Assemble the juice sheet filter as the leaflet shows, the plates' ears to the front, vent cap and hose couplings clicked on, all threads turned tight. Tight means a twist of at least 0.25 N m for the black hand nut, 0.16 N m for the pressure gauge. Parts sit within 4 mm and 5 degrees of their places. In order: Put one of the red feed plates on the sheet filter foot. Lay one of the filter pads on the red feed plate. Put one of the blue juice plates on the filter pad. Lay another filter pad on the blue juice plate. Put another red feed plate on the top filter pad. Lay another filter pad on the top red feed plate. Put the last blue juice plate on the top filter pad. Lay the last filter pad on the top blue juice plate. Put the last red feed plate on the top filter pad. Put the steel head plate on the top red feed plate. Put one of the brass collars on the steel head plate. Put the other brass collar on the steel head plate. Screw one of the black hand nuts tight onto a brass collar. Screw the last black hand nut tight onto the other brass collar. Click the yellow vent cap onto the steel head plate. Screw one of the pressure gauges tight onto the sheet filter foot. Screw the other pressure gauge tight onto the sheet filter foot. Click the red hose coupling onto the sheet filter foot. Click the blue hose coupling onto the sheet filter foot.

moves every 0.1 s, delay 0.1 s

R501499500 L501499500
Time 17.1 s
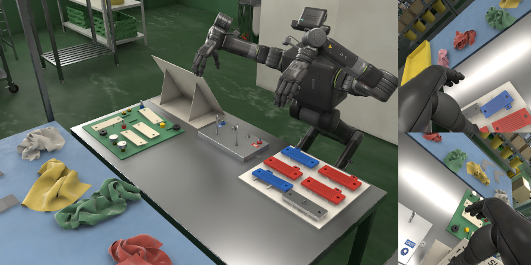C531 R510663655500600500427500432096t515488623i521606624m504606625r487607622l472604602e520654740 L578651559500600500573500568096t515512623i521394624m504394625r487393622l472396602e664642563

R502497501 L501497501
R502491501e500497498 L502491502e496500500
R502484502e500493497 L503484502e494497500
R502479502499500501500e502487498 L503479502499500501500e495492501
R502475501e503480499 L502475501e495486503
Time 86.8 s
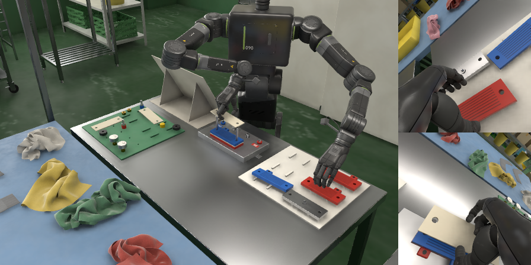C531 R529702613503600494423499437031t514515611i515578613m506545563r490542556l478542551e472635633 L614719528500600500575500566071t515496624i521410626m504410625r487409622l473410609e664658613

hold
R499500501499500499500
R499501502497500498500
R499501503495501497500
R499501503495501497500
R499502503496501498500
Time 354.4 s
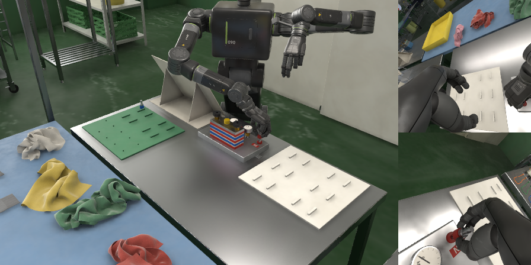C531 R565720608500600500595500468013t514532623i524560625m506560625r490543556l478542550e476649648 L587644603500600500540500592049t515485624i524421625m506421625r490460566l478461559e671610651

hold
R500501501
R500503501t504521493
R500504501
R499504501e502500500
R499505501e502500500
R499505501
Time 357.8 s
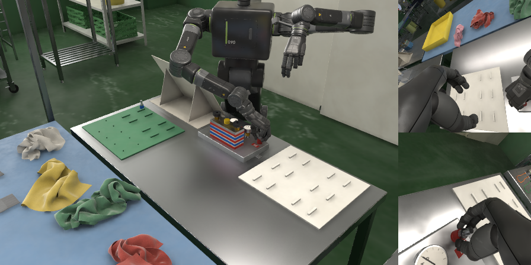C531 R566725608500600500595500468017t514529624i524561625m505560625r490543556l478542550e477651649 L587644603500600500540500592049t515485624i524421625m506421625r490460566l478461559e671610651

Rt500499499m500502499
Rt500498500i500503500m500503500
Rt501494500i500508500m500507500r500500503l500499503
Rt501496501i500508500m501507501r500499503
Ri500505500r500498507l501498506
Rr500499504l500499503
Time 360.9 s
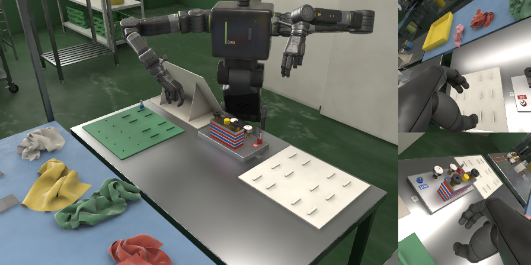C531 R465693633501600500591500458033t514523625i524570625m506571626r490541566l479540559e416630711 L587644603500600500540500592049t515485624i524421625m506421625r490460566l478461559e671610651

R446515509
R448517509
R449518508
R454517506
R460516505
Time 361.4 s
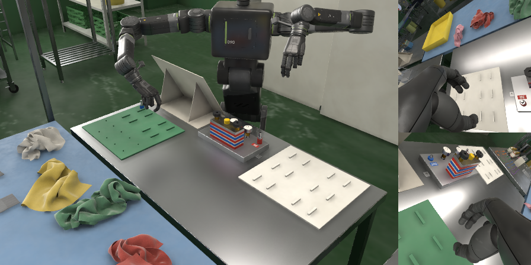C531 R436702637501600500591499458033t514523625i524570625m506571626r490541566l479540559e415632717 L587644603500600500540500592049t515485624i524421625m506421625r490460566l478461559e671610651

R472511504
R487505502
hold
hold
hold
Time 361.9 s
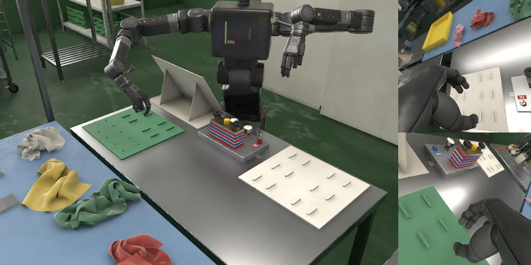C531 R431705637500600500591500458033t514523625i524570625m506571626r490541566l479540559e415633717 L587644603500600500540500592049t515485624i524421625m506421625r490460566l478461559e671610651

hold
R501499500
R502499499
hold
hold
hold
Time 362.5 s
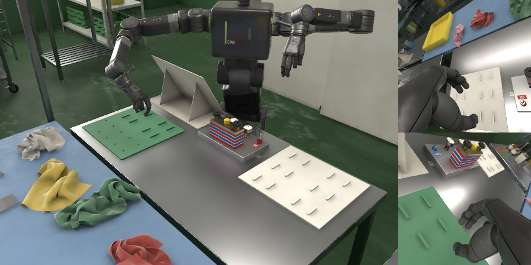C531 R431705637500600500591500458033t514523625i524570625m506571626r490541566l479540559e415633716 L587644603500600500540500592049t515485624i524421625m506421625r490460566l478461559e671610651

B499500499
B492500494
B479500484
B466499473
B456499465
R501497506 B449500460
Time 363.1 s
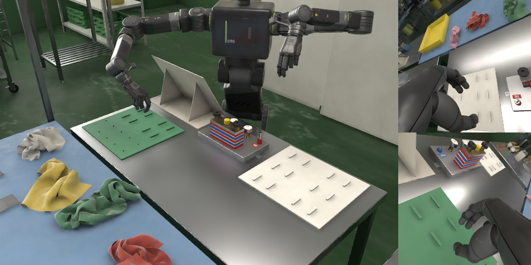C531 R429705659500600500587500451033t514523625i524570625m506571626r490541566l479540559e419632741 L582644613500600500546500589049t515485624i524421625m506421625r490460566l478461559e669610656

B448500459
B453500463
B462500470
B475500480
B489500490
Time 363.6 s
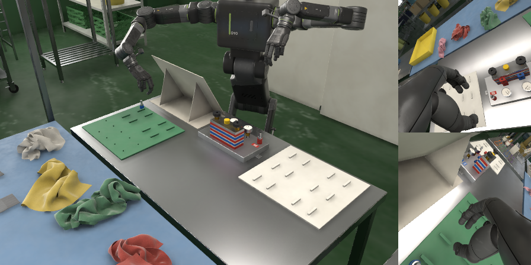C531 R429704697500600499581500441033t514523625i524570625m506571626r490541566l479540559e429633778 L576643634500600499557501582049t515485624i524421625m506421625r490460566l478461559e666610663

hold
hold
hold
hold
hold
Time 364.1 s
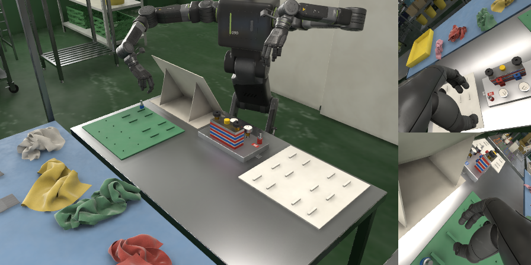C531 R429705697500600500580500441033t514523625i524570625m506571626r490541566l479540559e429633779 L574644632500600500557500582049t515485624i524421625m506421625r490460566l478461559e666610663

hold
hold
hold
R490504509
R480510519500501500500
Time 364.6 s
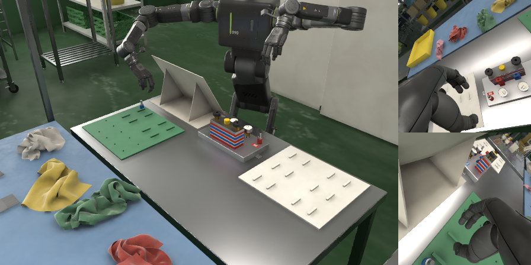C531 R429705698500600500581500441033t514523625i524570625m506571626r490541566l479540559e430633779 L575644633500600500557500582049t515485624i524421625m506421625r490460566l478461559e666610663

R477519522
R481525519500501500500
R488527512
R494523505
R499513501
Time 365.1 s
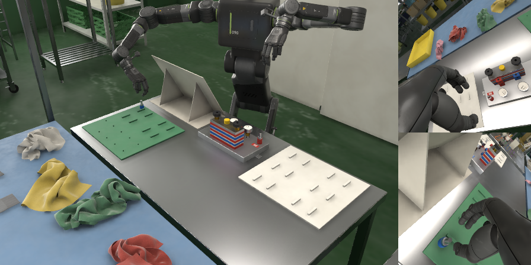C531 R419716707501600500580499440033t514523625i524570625m506571626r490541566l479540559e430636780 L575644633500600500557500582049t515485624i524421625m506421625r490460566l478461559e666610663

hold
hold
hold
hold
R500510500
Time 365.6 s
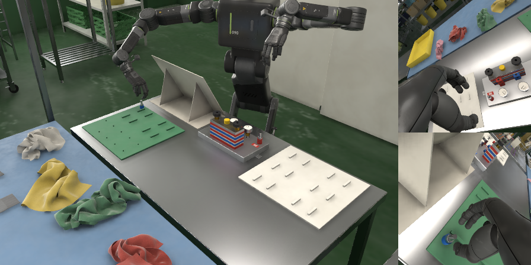C531 R419718707500600500580500440033t514523625i524570625m506571626r490541566l479540559e430637779 L575644633500600500557500582049t515485624i524421625m506421625r490460566l478461559e666610663

R500521500
R501527500
R501525500
R501520500
R501514500e501504493
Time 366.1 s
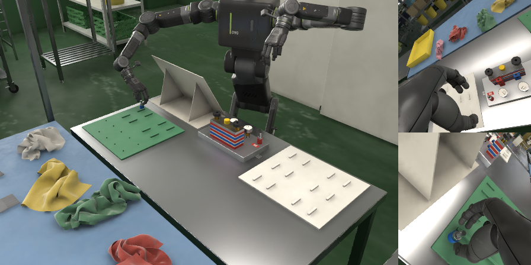C531 R419729707501600500580500439033t514523625i524570625m506571626r490541566l479540559e431642775 L575644633500600500557500582049t515485624i524421625m506421625r490460566l478461559e666610663

hold
R500501500
hold
Rt501504500i500497500m500497500
Rt501510500i500492500m500491500
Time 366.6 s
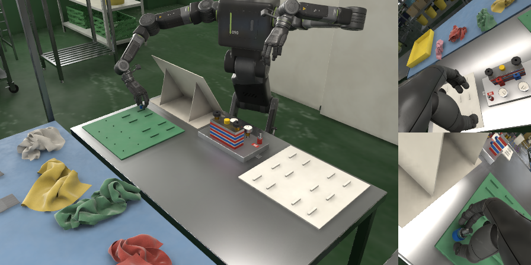C531 R419732707500600500580500440032t515524625i524570625m506570626r490541566l479540559e431643774 L575644633500600500557500582049t515485624i524421625m506421625r490460566l478461559e666610663

Rt500512500i500488500m500488500
Rt500504499i499498500m500498499
Rt501512496i499495498m500496497r500500498l500500499
Rt502521492i498491496m500492495r500500497l500500497
Rt503524491i498487496m500489496
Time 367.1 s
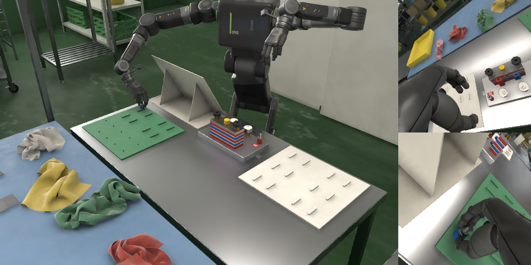C531 R419732707500600500580500439015t515533624i524563625m506562624r490541564l479540558e431643774 L575644633500600500557500582049t515485624i524421625m506421625r490460566l478461559e666610663

Rt502522492i498487496r500500497l501500498
R501498500r500500497l501501498
R501492500l501501498
R500484500r500500497l500500498
R500477500l500500498
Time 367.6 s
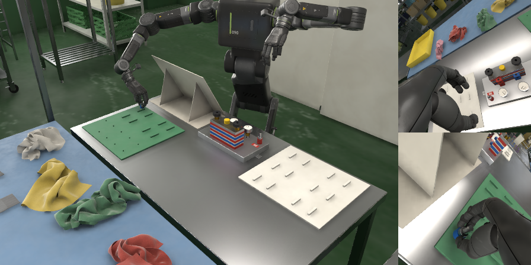C531 R419728707500600500580500440014t515534624i524563625m506562625r490541560l479540554e430641775 L575644633500600500557500582049t515485624i524421625m506421625r490460566l478461559e666610663

R501472500
R501473500r500501498l500501498
R500478500
R501487500
Rr499501498l500501499
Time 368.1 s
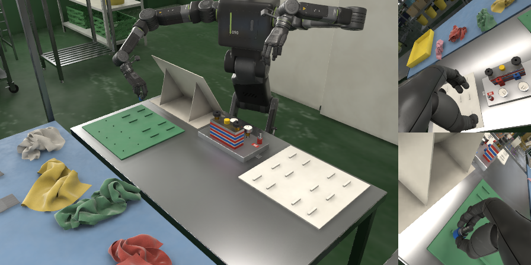C531 R419718707500600500580500439014t515534624i524563625m506562625r490541557l479541552e430637779 L575644633500600500557500582049t515485624i524421625m506421625r490460566l478461559e666610663

hold
hold
R504486491
R509473480500502500500
R514467467500507500500
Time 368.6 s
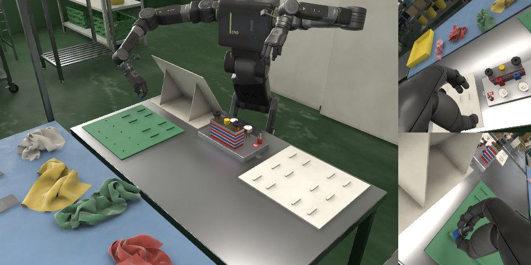C531 R420713703500600500579500439014t515534624i524563625m506562625r490542556l478542551e430636779 L574644633500600500557500582049t515485624i524421625m506421625r490460566l478461559e666610663

R517470460500513500500
R520471455500517500500e498491487
R521473454500518500500
R523473455500518500500
R525474457500518500500
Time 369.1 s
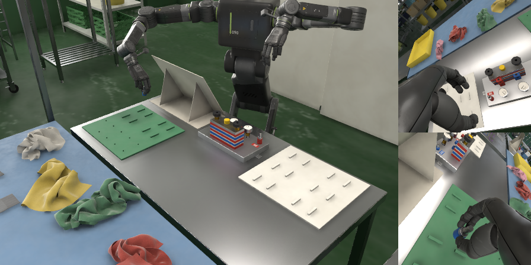C531 R430699681500600501559500419014t515534624i524563625m506562625r490542556l478542551e429632771 L575644633500600500557500582049t515485624i524421625m506421625r490460566l478461559e666610663

R528472457499519500500
R529472459499519500500
R531472461499518500500e501486473
R532472462500518500500e502483472
R533472463500518500500e505483468
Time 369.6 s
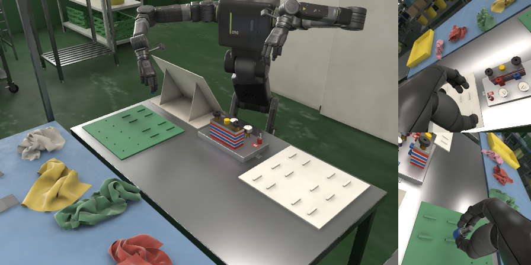C531 R445686660500600500530500405014t515534624i524563625m506562625r490542556l478542551e429626759 L575644633500600500557500582049t515485624i524421625m506421625r490460566l478461559e666610663

R535472464500519500500e507484466
R536471465499519500500e509483464
R538475467500519500500e512484462
R541477469500518500500e516482459
R546483473500518500500
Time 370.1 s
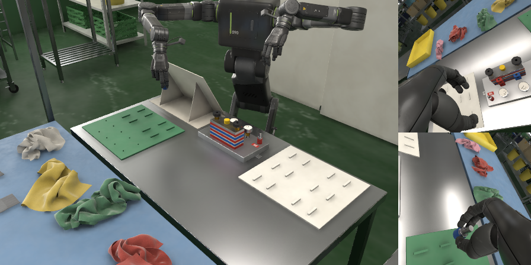C531 R464673642500600501498501400013t515534624i524563625m506562625r490542556l478542551e435617739 L575644633500600500557500582049t515485624i524421625m506421625r490460566l478461559e666610663

R550490479500519500500
R553499486500519500500
R553510495499519500500
R552518503499518499500e525503465
R548525511500517499500e525507468
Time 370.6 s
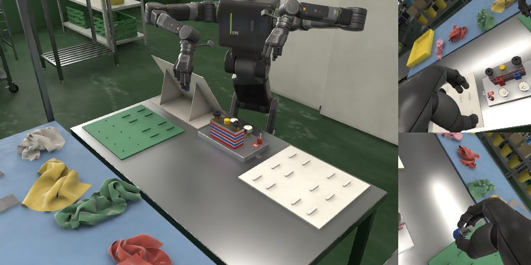C531 R490675635500600500466500406013t515534624i524563625m506562625r490542556l478542551e447615719 L575644633500600500557500582049t515485624i524421625m506421625r490460566l478461559e666610663

R545528516500516500500e524510471
R542532519500511500500t503521492r500501500e522516475
R540533520e522518478
R538535522e521520481
R538534522
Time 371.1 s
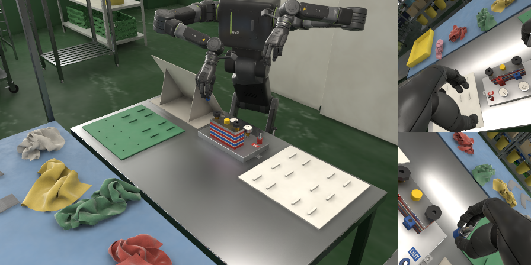C531 R512692644500600500452500412013t516534624i524563625m506562624r490543556l478542551e458623707 L575644633500600500557500582049t515485624i524421625m506421625r490460566l478461559e666610663

R537534520
R534537518
R525540514e521527489
R514540509e517524493
R505535504
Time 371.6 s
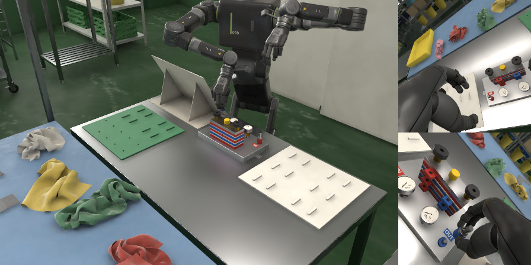C531 R527713652500600500452500412013t516534624i524563625m506562624r490543556l478542551e469636700 L575644633500600500557500582049t515485624i524421625m506421625r490460566l478461559e666610663

R500527502
R499515502
hold
R500499501
hold
hold
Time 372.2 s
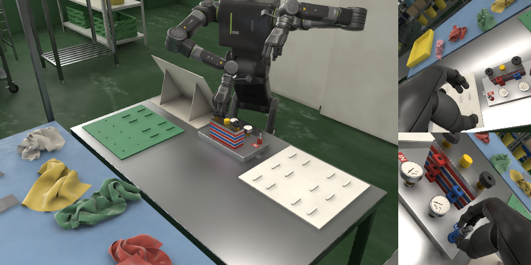C531 R528719652500600500452500412013t516534624i524563625m506562624r490543556l478542551e470641700 L575644633500600500557500582049t515485624i524421625m506421625r490460566l478461559e666610663

hold
hold
R498499502
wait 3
R499499502
R499501502
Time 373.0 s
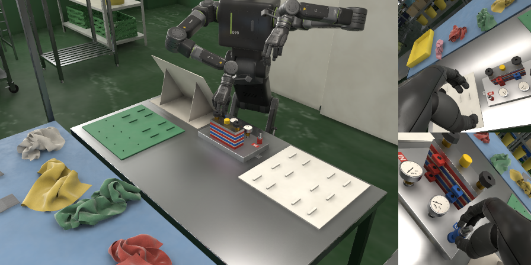C531 R527719652500600500452500412013t516534624i524563625m506562624r490543556l478542551e470641701 L575644633500600500557500582049t515485624i524421625m506421625r490460566l478461559e666610663

R499503502
R499504502
R500504502
R500505501
R500505501
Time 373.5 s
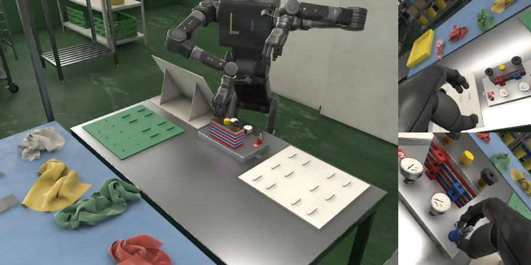C531 R527722652500600500452500412014t516534624i524563625m506562624r490543556l478542551e470643701 L575644633500600500557500582049t515485624i524421625m506421625r490460566l478461559e666610663

R499505501
R500505502
R500506502
R500508502
R500509502
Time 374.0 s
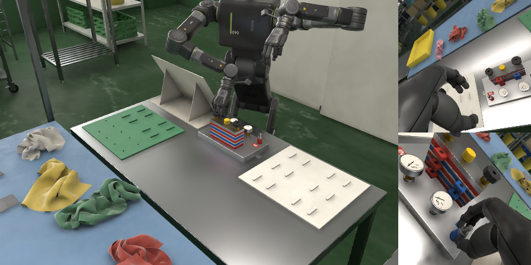C531 R527724652500600500452499412013t516534624i524563625m506562624r490543556l478542551e471645701 L575644633500600500557500582049t515485624i524421625m506421625r490460566l478461559e666610663

R500509502e503503499
R500511502e503503499
R500512502
Rt502522491i498489496
hold
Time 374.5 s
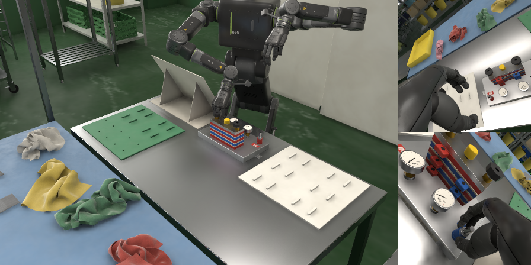C531 R527725652499600499452499412013t515533623i524561625m506562624r490543556l478542551e471645701 L575644633500600500557500582049t515485624i524421625m506421625r490460566l478461559e666610663

hold
R500504501
R500501502
R500499501
R500496501
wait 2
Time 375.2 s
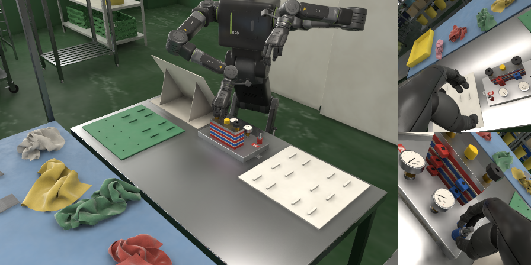C531 R527725653500600500452500412013t515534623i524562625m506562625r490543556l478542551e471645701 L575644633500600500557500582049t515485624i524421625m506421625r490460566l478461559e666610663

hold
Rt501511497i499495499m500495498
Rt500499500i500499500m500499500
Ri500501500m500501500
Rt500499500i500501500m500502500
Rt500499500i500502500m500502500
Rt500498500i500503500m500503500
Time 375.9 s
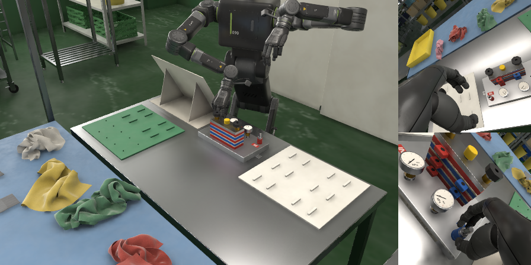C531 R527724652500600500452500412019t515531624i525565625m506565625r490543556l478542551e471644701 L575644633500600500557500582049t515485624i524421625m506421625r490460566l478461559e666610663

Rt500494500i500505500m500505500r500499502l501498502
Ri499503500m500505500r500498506l500499502
Ri499502500m500503500r500499505l501498506
Rt500498500l500500504
R499491501r500500502l500499502
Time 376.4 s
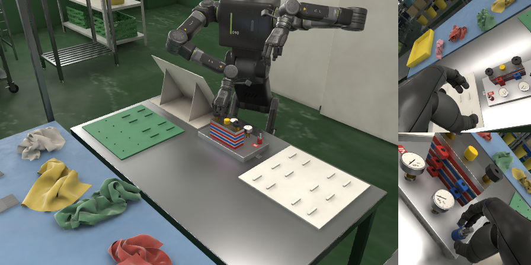C531 R527724652500600500452500412029t515525624i524569625m506570625r490541562l479540556e471644701 L575644633500600500557500582049t515485624i524421625m506421625r490460566l478461559e666610663

R499478501r500500502l500500502
R500464501r500500502e495478498
R500455502r500500502e493471498
R500450501r500500502l500500501e493469499
R499450501e492470501
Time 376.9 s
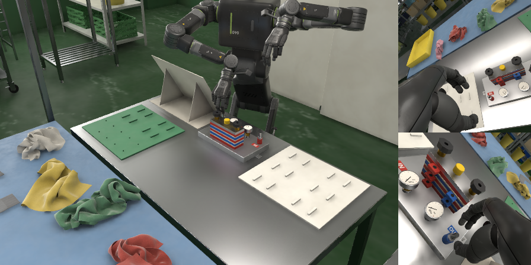C531 R527707653500600500452500412029t515525624i524569625m506570625r490541564l478540558e468634700 L575644633500600500557500582049t515485624i524421625m506421625r490460566l478461559e666610663

R499449501500499500500r500499501l500500501e493470502
R500449501r500499501e495470502
R500451502l501499501e498473503
R500453501e498474503
R499459501500499500500e497476504
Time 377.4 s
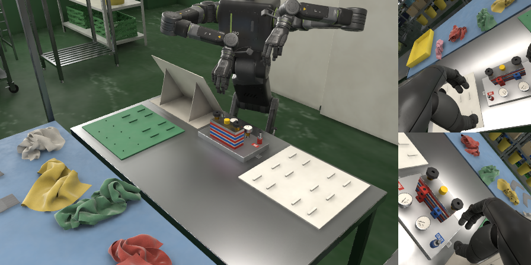C531 R527679652500600500453500412029t515525624i524569625m506570625r490540566l479539560e465619702 L575644633500600500557500582049t515485624i524421625m506421625r490460566l478461559e666610663

R499466501
R499475501
hold
hold
R500499502
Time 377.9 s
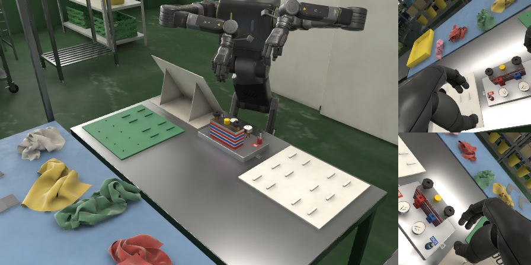C531 R527672652500600500454500411029t515525624i524569625m506570625r490540566l479539560e464613703 L575644633500600500557500582049t515485624i524421625m506421625r490460566l478461559e666610663

hold
hold
hold
R499499501
hold
hold
